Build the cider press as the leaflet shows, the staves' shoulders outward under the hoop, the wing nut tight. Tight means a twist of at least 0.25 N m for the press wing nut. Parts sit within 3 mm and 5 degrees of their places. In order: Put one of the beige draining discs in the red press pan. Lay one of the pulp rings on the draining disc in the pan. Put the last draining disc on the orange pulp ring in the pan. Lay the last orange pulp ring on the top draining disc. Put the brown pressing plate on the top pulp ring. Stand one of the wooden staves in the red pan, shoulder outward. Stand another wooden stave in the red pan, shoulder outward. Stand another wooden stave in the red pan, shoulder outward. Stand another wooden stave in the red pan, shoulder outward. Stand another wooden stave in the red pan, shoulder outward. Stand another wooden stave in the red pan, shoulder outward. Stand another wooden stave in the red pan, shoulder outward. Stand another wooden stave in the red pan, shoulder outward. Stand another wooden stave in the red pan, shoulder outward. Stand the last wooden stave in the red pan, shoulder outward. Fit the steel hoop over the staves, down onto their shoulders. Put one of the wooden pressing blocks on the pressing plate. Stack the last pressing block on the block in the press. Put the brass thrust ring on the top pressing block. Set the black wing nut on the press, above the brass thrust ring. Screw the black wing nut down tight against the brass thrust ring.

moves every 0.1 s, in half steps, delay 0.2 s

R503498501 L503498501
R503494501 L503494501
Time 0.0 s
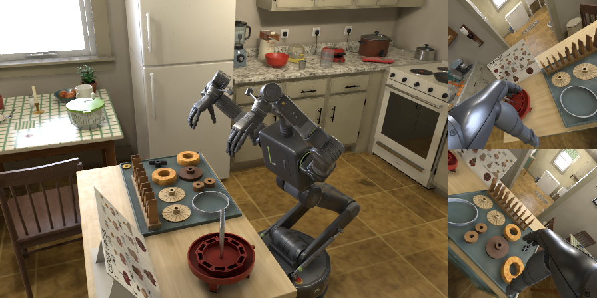C528 R482689676500600500417500445096t515488623i521606624m504606625r487607622l472604602e491680757 L521665571500600500583500555096t515512623i521394624m504394625r487393622l472396602e601667570

R505484503e494498494 L505484503e491498497
R505472503499500503500e491492490 L508472504499500503500e488492495
R508462504e493480492 L508460506e489482497
R507456502e496472493 L508454504e488472502
R505446503e500462492 L505446503e488462508
R503440501e500458487 L503440501e485458513
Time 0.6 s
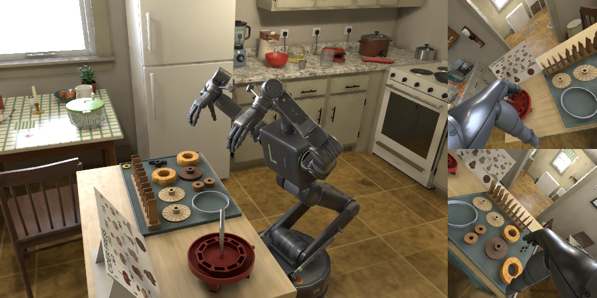C528 R483684676499600499417499445096t515488623i521606624m504606625r487607622l472604602e490676755 L522659571499600500583501555096t515512623i521394624m504394625r487393622l472396602e599663570

R503446501e501460491 L502446499e489458512
R502448499e505458494 L501448502e493458511
R500448500e506456498 L502448499e497456509
R502448499e508454498 L503448501e497454511
R502450499e506458498 L502450499e497456511
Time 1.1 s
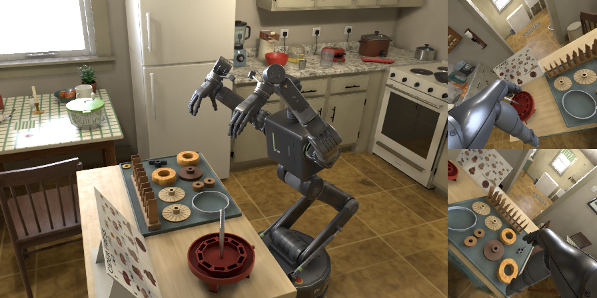C528 R483670676499600499417499445096t515488623i521606624m504606625r487607622l472604602e491666753 L523646572499600500583501555096t515512623i521394624m504394625r487393622l472396602e597653573

R502454499e506460498 L500456500e499460509
R500452500e506458498 L500454500e497458509
R500452500e506458498 L500452500e497458509
R503450501e506458498 L502450499e495456512
R503456501e504462499 L502456499e499460509
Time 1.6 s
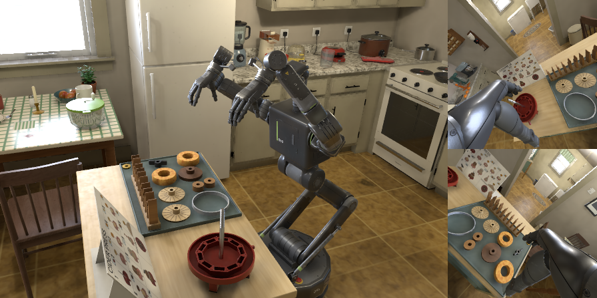C528 R483659676499600500417499445096t515488623i521606624m504606625r487607622l472604602e492655753 L522635572499600500583501555096t515512623i521394624m504394625r487393622l472396602e596642575

R502456499e503464497 L502458499e496462508
R501456497e503462497 L500456500e496460508
R502454499e503460497 L500454500e496458508
R500452500e503460497 L502452499e495456510
R501454502e503462495 L502454499e494460508
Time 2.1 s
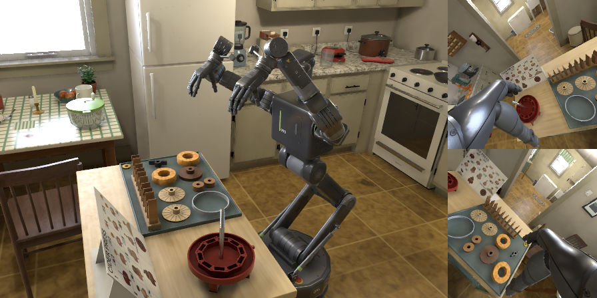C528 R483648676499600500417499445096t515488623i521606624m504606625r487607622l472604602e493646752 L522624571499600500583501555096t515512623i521394624m504394625r487393622l472396602e595632578

R500456500e502464493 L502456499e492460509
R502460499500500500500e500466494 L500460500e494464506
R502458499e500466494 L500460500e494464506
R502460499e500466494 L503460501500500500500e493466504
R502456499500500500500e499466490 L502458499e491464505
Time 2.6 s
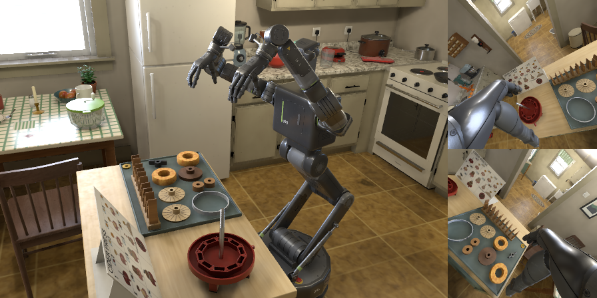C528 R483637676500600500417500445096t515488623i521606624m504606625r487607622l472604602e494637751 L521613571499600500583501555096t515512623i521394624m504394625r487393622l472396602e594623580

R502458499e496468489 L502458499e489464505
R502462499e495472491 L502464499e490470503
R500472500e494480494 L502470499500500500500e489478499
R503480501e493490492 L503482501e489488497
R503492501e493500492 Le489498497
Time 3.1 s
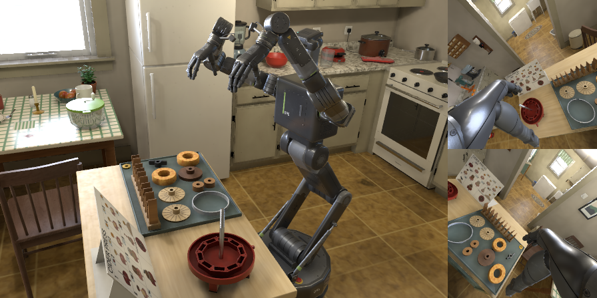C528 R482629676500600500416500445096t515488623i521606624m504606625r487607622l472604602e493630749 L521605571499600500583500555096t515512623i521394624m504394625r487393622l472396602e592615580

L503498501
hold
hold
hold
hold
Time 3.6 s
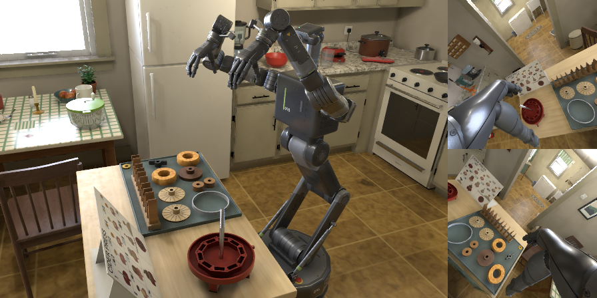C528 R482628676500600500417500445096t515488623i521606624m504606625r487607622l472604602e492630748 L521603571500600500583500555096t515512623i521394624m504394625r487393622l472396602e591615580

B503502504
B509508513
B519517525
R501498489502500499500 L503502489502500499500 B527525537
L502506479 B535532548
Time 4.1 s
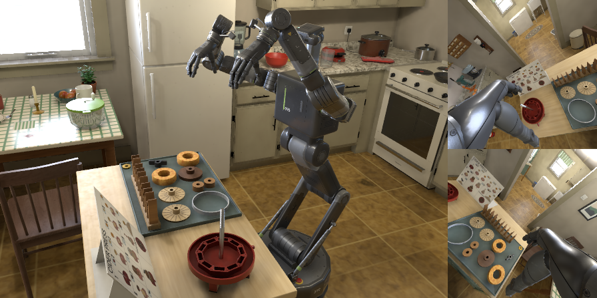C528 R482627672500600499418499443096t515488623i521606624m504606625r487607622l472604602e489630740 L523602568500600499582501557096t515512623i521394624m504394625r487393622l472396602e593615575

B541538557
B546543564
B548546568
B550548571
B549548571
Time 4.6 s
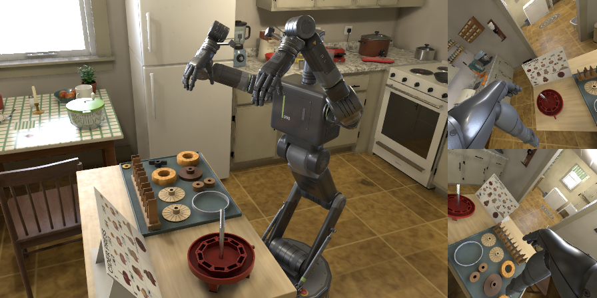C528 R482628614500600500432500427096t515488623i521606624m504606625r487607622l472604602e476630686 L545603521500600500568500573096t515512623i521394624m504394625r487393622l472396602e611615547

B549548570
R507496502 B546544565
B541539558
L502496506 B535533550
B529527540
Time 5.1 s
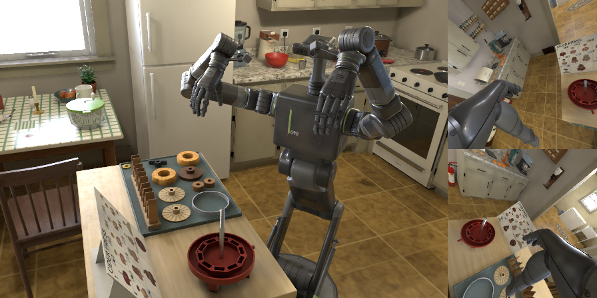C528 R497627559500600500450500414096t515488623i521606624m504606625r487607622l472604602e474630624 L578604482500600501550500586096t515512623i521394624m504394625r487393622l472396602e639615520

B521518528
B512510516
hold
hold
hold
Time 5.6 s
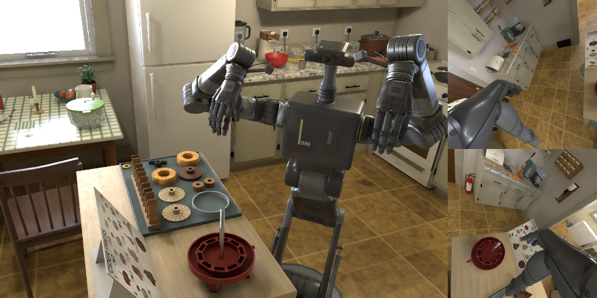C528 R509627533500600500459500409096t515488623i521606624m504606625r487607622l472604602e477630600 L598603466499600501540500591096t515512623i521394624m504394625r487393622l472396602e651615512

hold
hold
hold
hold
hold
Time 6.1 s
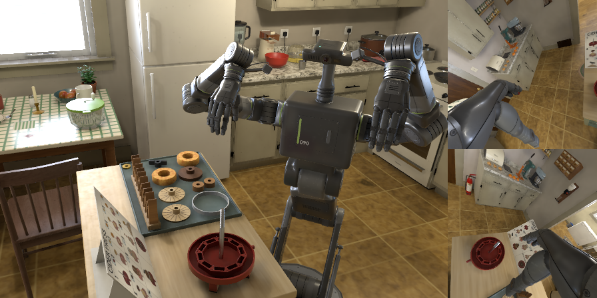C528 R508627534500600500459500409096t515488623i521606624m504606625r487607622l472604602e477630600 L597603467500600500541500591096t515512623i521394624m504394625r487393622l472396602e651615512

hold
hold
hold
hold
Ri501500500r500494501l500499500
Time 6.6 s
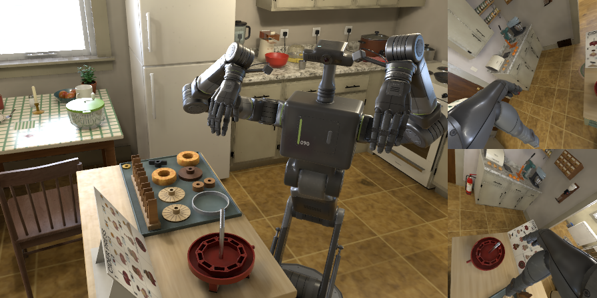C528 R508627534500600500459500409096t515488623i521606624m504606625r487607622l472604602e477630600 L597603467500600500541500591096t515512623i521394624m504394625r487393622l472396602e651615512

Ri502500500m501500500r500467498l502482507
Rm502500500r502438474l505451500
Ri502500500m502500500r502444453l507437475
Rr503468451l505455452
Rr502492471l503482460
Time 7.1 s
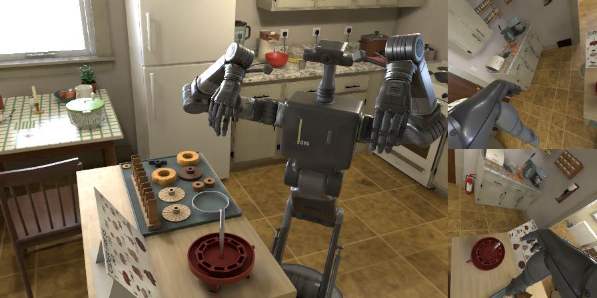C528 R508627534500600500459500409096t515488623i523605624m505606625r487557610l474570608e477630600 L597603467500600500541500591096t515512623i521394624m504394625r487393622l472396602e651615512

Rr500499490l500500480
Rl501500497
R496510508499504498500t500505501i500492501m500495500r500501496l501501497e493504513
R483536518499514496500t500510501i500486501m500489500e480510544
R468566531496524493500t500511501i500486501m500488500e469520575
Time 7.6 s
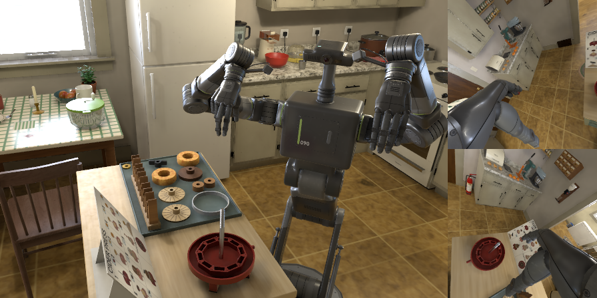C528 R508627534500600500459500409096t515488623i524605624m506606625r490540570l479538562e477630601 L597603467500600500541500591096t515512623i521394624m504394625r487393622l472396602e651615512

R455588543493532492500t500513500i500489500m500488500l500500499e463538591
R450600549493536490500t500512500i500489500m500488500e466550594
R448604548492538488500t500512500i500496500m500488500
R450604547493538490500t500507500i500496500m500495500
R452604546491538490500t500505500i500497500m500495500
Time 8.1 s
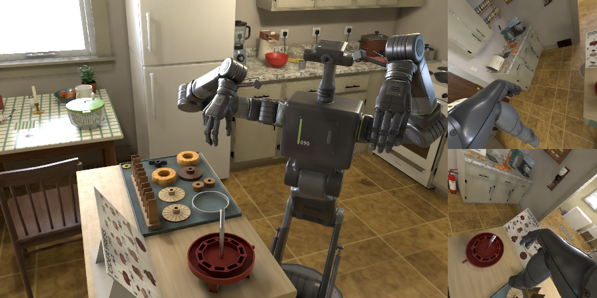C528 R499646542506600495439500420065t515506624i524585626m506588625r490540566l479539560e470639621 L597603467500600500541500591096t515512623i521394624m504394625r487393622l472396602e651615512

R452606548491538492500t500509500i500494500m500496500r500500499l500500499
R452606548491538490500t500501500i500499500m500498500r500500499l501500500
R450604549489538493500r499500500l500500501
R452604548489538493500i500501500r500500501l500500501
R452604548488538495500
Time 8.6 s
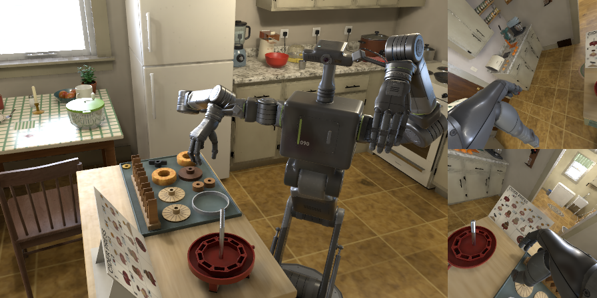C528 R487672553511598484417500444051t515515624i524580626m506581625r490540566l479539559e470651645 L597603467500600500541500591096t515512623i521394624m504394625r487393622l472396602e651615512

R452606548488538495500
R452604548488538495500
R454604548488538495500
R453604546487538498500
R453604546487538500500
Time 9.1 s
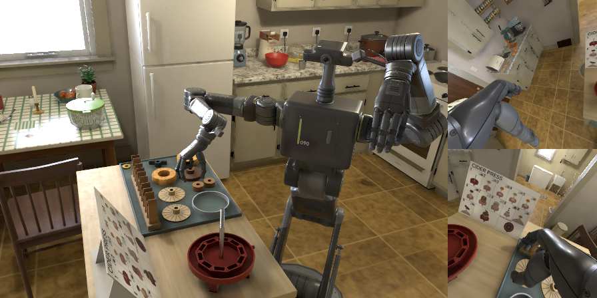C528 R474698564508595471404500473054t515512624i524581626m506582625r490540567l479539560e475653663 L597603467500600500541500591096t515512623i521394624m504394625r487393622l472396602e651615512

R453604546487538500500
R453604546487538500500
R457596543487536500500
R465580536490530501500
R478556524492522500500
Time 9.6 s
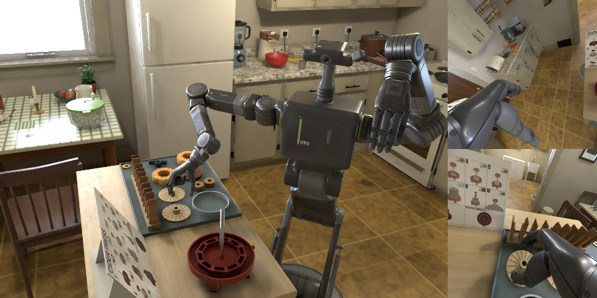C528 R462724575499592460400500504054t515512624i524581626m506582625r490540567l479539560e476652666 L597603467500600500541500591096t515512623i521394624m504394625r487393622l472396602e651615512

R489528512
hold
hold
hold
hold
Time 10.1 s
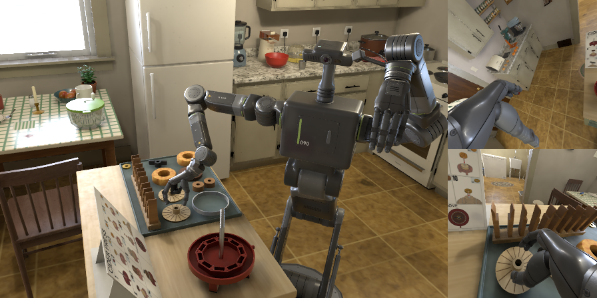C528 R458734580493590456401501516054t515512624i524581626m506582625r490540567l479539560e476654664 L597603467500600500541500591096t515512623i521394624m504394625r487393622l472396602e651615512

hold
R504494499
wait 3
R503514501t500503500i500498500m500498500
R505530503503500501500t500505500i500495500m500495500
R505538503t500505500
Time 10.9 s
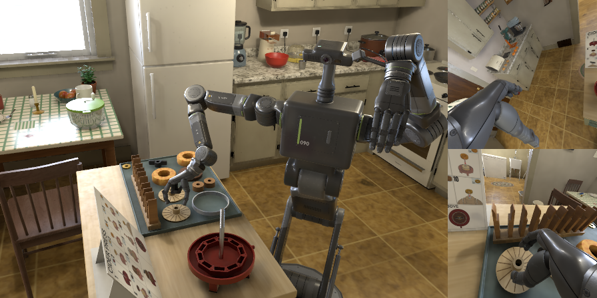C528 R458734579493590456401500516053t515512624i524581626m506581625r490540567l479539560e476654664 L597603467500600500541500591096t515512623i521394624m504394625r487393622l472396602e651615512

R504530499t500505500i500495500m500495500
R502518499t500504500i500494500m500495500
R502506499t500504500i500494500m500495500
Rt500504500i500494500m500495500
Rt500504500i500494500m500495500
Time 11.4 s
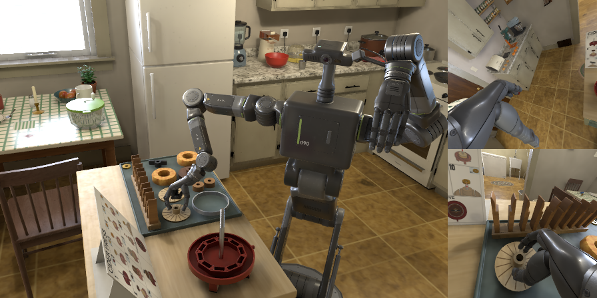C528 R458741580493590458401500516038t515519624i524572626m506573625r490540567l479539560e474656661 L597603467500600500541500591096t515512623i521394624m504394625r487393622l472396602e651615512

Rt500504500i500494500m500495500
Rt500504500i500494500m500495500
Rt500504500i500493500m500495500
Rt500504500i500493500m500495500
Rt499500500i500499499m500495500
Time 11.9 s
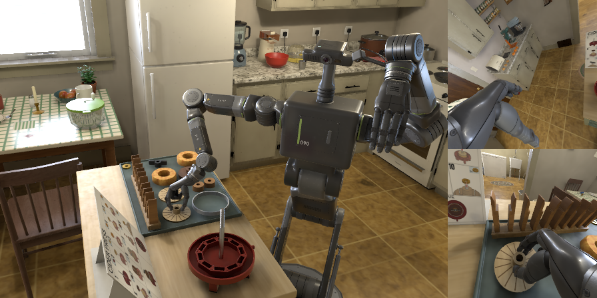C528 R458741580493590457401500516026t515524624i524565626m506566625r490540567l479539560e474656660 L597603467500600500541500591096t515512623i521394624m504394625r487393622l472396602e651615512

Rm500495500
Rm500497500
Rt501511498i499492499m500497499r500500499l500500499
Rt502518496i498489498m500495497r500500497l501500497
R503484497t502515497i499491499m500496498
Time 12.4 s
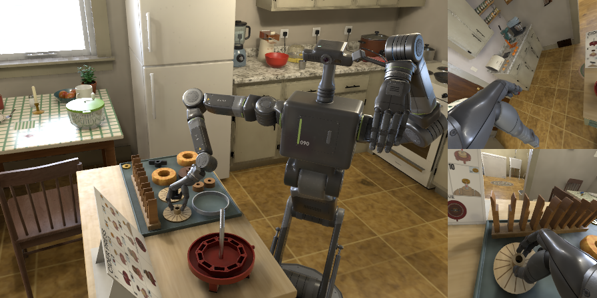C528 R458741580493590457401500516023t515524625i524563625m506561626r490540566l479539560e474656661 L597603467500600500541500591096t515512623i521394624m504394625r487393622l472396602e651615512

R506462492500498500500t502516496i498491497m500495497r500500497
R516436476500490500500t502517495i498489496m500494497r500500497l501500497
R530418455500480500500r500500497
R543410435500472500500t502519495i498488496m500493497r500500497
R546408425500468500500t503521494i498487496m500492497r500500497l500500498
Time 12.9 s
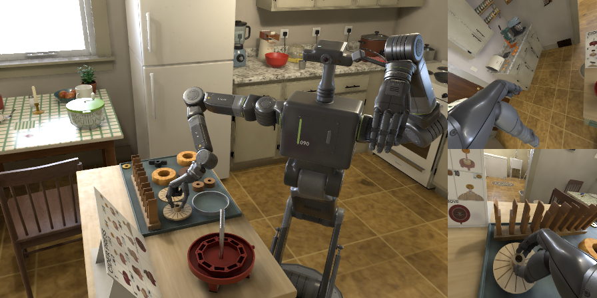C528 R460733577495590457401500512021t515525624i524562626m506561625r490540562l479539556e475654663 L597603467500600500541500591096t515512623i521394624m504394625r487393622l472396602e651615512

R547408423500466500500t503523493i498486495m500492496l500500498
R547408421498466501500r500501497l500500498
R547408423498466501500t504523493i497486495l500501498
R547410423500466500500
R549408422500466500500e482498443
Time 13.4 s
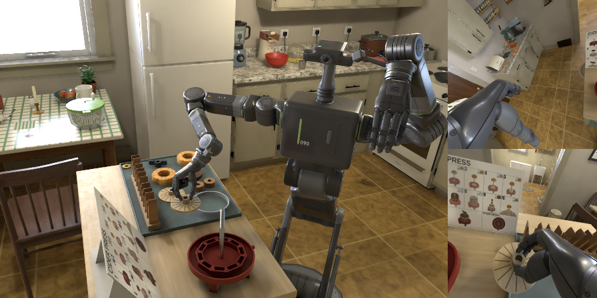C528 R471712558506590457401500486020t514526624i525561626m507561625r491540558l479539553e473655657 L597603467500600500541500591096t515512623i521394624m504394625r487393622l472396602e651615512

R549408422500468500500r499501499l500501499e482492434
R547406423498468501500
R548410425500466500500
R547408423498466501500r500502499l500501500
R549410422498466501500
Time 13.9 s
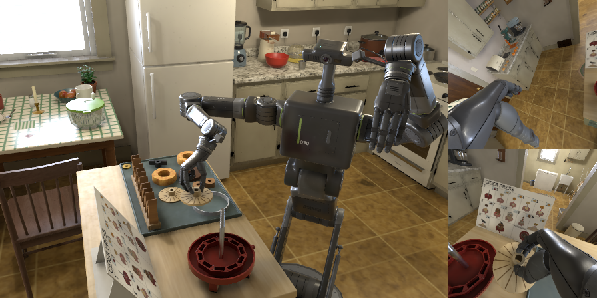C528 R483688538519590461410500456020t515526624i525561626m507561625r490541557l478541551e469654641 L597603467500600500541500591096t515512623i521394624m504394625r487393622l472396602e651615512

R554420416498466501500
R560436408500466500500e505478402 Le500498500
R564458401500466500500t505523494e512482398
R563480399500466500500e519490398
R555506414498472501500e519502419
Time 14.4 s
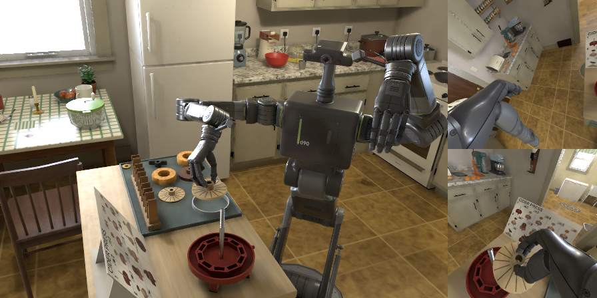C528 R494672519528590468424500435020t515526624i525561626m507561625r490543556l478542551e469649618 L597603467500600500541500591096t515512623i521394624m504394625r487393622l472396602e651615512

R537530445498484501500
R518536476498494501500
hold
R501504502
hold
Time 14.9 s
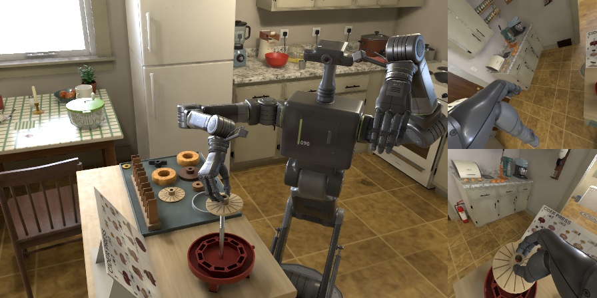C528 R504676503533590473436500423020t516526625i525562626m506561625r490543556l478542551e472651607 L597603467500600500541500591096t515512623i521394624m504394625r487393622l472396602e651615512

R503498501t504523493i497485495m499493498
hold
hold
R503496503
Ri496484494m500494497
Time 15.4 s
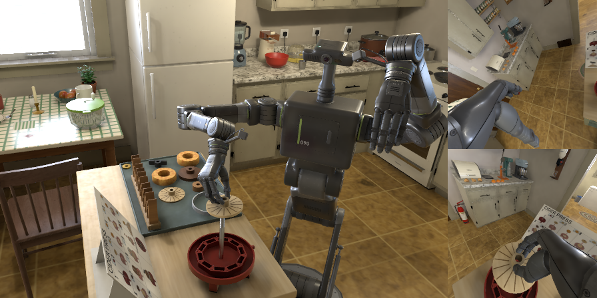C528 R504676503533590472436499423020t516526625i525562626m506560625r490543556l478542551e472651607 L597603467500600500541500591096t515512623i521394624m504394625r487393622l472396602e651615512

hold
hold
hold
R499498503502498506500
R495498504503498510500
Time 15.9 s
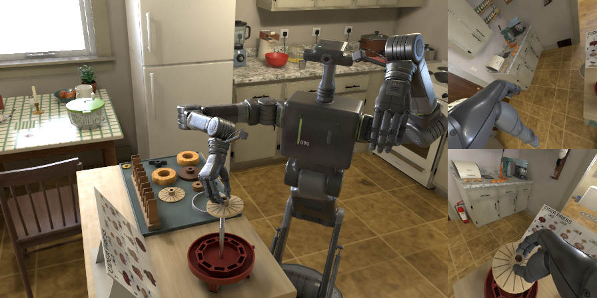C528 R504676503533590472436499423020t516526625i524562626m506560625r490543556l478542551e472651607 L597603467500600500541500591096t515512623i521394624m504394625r487393622l472396602e651615512

R497504503503498510500
R499512503
R503516501
R501516502
R503516501
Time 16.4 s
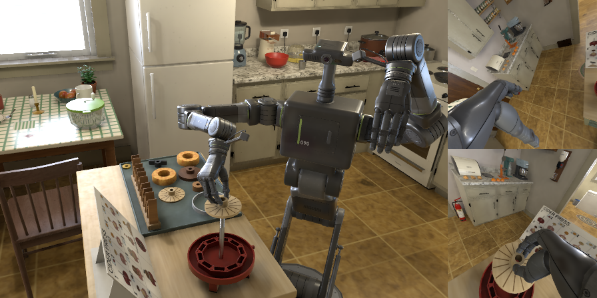C528 R503678504529592474437498422020t516526625i524562626m506560625r490543556l478542551e472651606 L597603467500600500541500591096t515512623i521394624m504394625r487393622l472396602e651615512

R501522504t502522493i497483494m500495498
R503536503
R503552503
R503562501
R503564501
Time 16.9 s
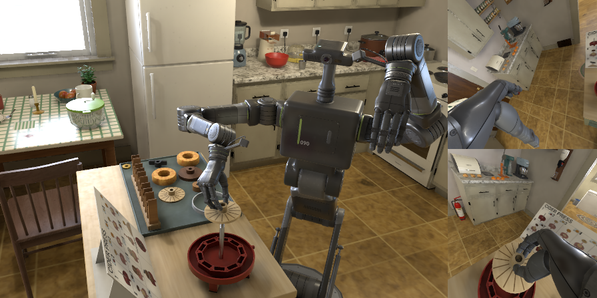C528 R503684504529592474437498422020t515526625i524562626m506560625r490543556l478542551e471655607 L597603467500600500541500591096t515512623i521394624m504394625r487393622l472396602e651615512

R503566501e501522502
R503566501
R503564501
R501564504
R503564503
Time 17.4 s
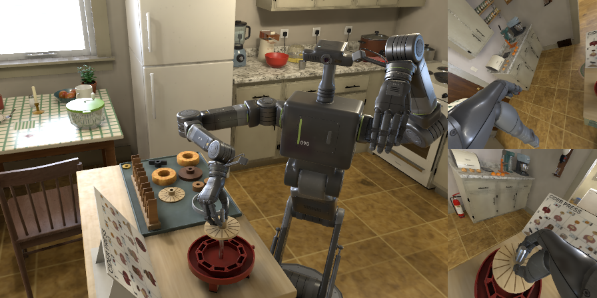C528 R503702504529592474437498422020t515526625i524562626m506561625r490543556l478542551e472661608 L597603467500600500541500591096t515512623i521394624m504394625r487393622l472396602e651615512

R503564501
R503566501
R501564502e505524496
R503564503e505522496
R503560501
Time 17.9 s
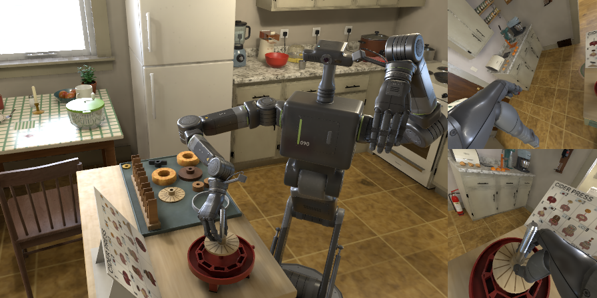C528 R503719504529592474437498422020t515526624i524562626m506561625r490543556l478542551e473668608 L597603467500600500541500591096t515512623i521394624m504394625r487393622l472396602e651615512

R503546501
R503528501
hold
hold
hold
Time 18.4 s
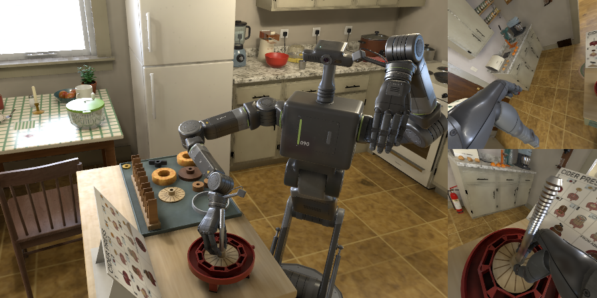C528 R503729504529592474437498422020t515526624i524562626m506561625r490543556l478542551e474672608 L597603467500600500541500591096t515512623i521394624m504394625r487393622l472396602e651615512

R501500502t503516496i498486495m500496499
Rt501506499i499495499m500499500
Rt500499500i500501500m500501500
Rt500499500i499502500m500502500
Rt500498500i499502500m500502500
Rt500498500i500502500m500503500
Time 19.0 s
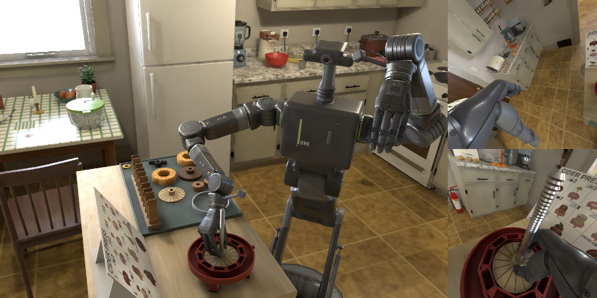C528 R503729504529592474437498422023t515524625i525564627m506562625r490543556l478542551e474672608 L597603467500600500541500591096t515512623i521394624m504394625r487393622l472396602e651615512

Rt500495500i500506500m500507500r500499501l500499501
R501494504t500491500i500512499m500512500r500500503l500500503
R496478516t500491500i499513499m500513500r500499504l501498505
R487460531500498500500t500495500r500498507l500499503
R469466564500496500500i500504500l501498505
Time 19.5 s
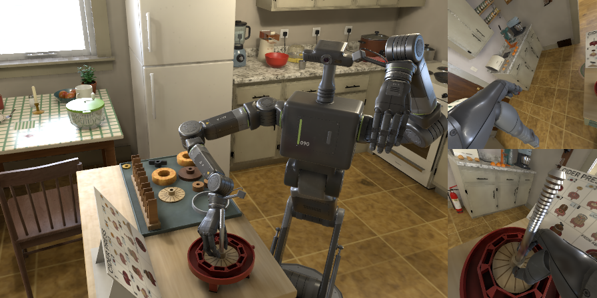C528 R503729504529592474437498422039t515518625i524573626m506571625r490542558l478541553e473672609 L597603467500600500541500591096t515512623i521394624m504394625r487393622l472396602e651615512

R456484593500494500500t500501500r500499504
R449500612500492500500r500500502l501499503
R447502615500492500500i500499500m501501500r500500502l500500502
R447504615502492499500
R447504613502492499500
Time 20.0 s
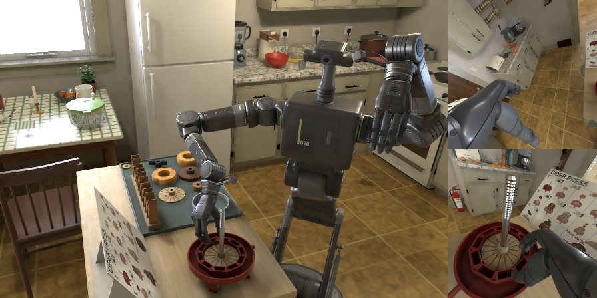C528 R494724523529592475440497420048t515515625i524579626m506578625r490540565l479539559e469665632 L597603467500600500541500591096t515512623i521394624m504394625r487393622l472396602e651615512

R447506613502490499500
R449504612503490501500
R449504612503492501500
R449504612500492500500
R447504613500492500500
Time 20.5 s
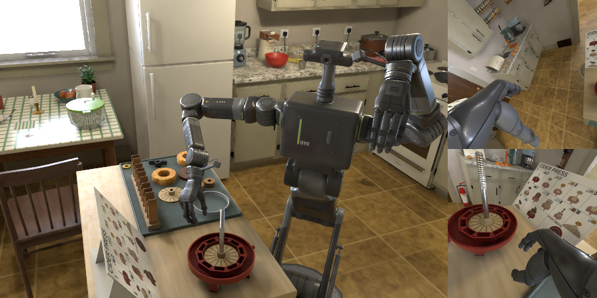C528 R481726550531593479446498416048t515515625i524578626m507579625r490540566l479539560e473656658 L597603467500600500541500591096t515512623i521394624m504394625r487393622l472396602e651615512

R447504615502492499500e540462582
R449504612503492501500
R448504610503490501500
R449506612503490501500
R450502610500490500500
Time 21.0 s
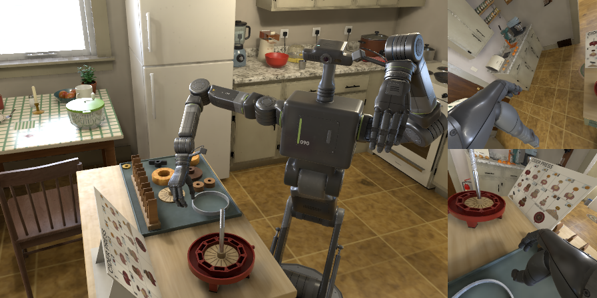C528 R468727578532593481451499413048t515515625i524578626m507579625r490540566l479539560e483647677 L597603467500600500541500591096t515512623i521394624m504394625r487393622l472396602e651615512

R449502612500490500500
R448504610500490500500
R448504610502490499500
R448504610503492501500
R448504610503492501500
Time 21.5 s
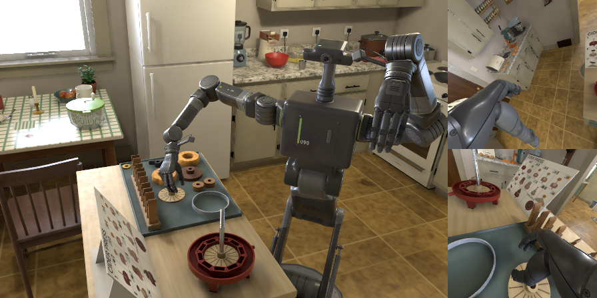C528 R456729606533593484458499409048t515515625i524578626m507579625r490540566l479539560e494651689 L597603467500600500541500591096t515512623i521394624m504394625r487393622l472396602e651615512

R448504610503492501500
R446504611502490499500
R449504608502492499500
R457502591501492502500
R467502571
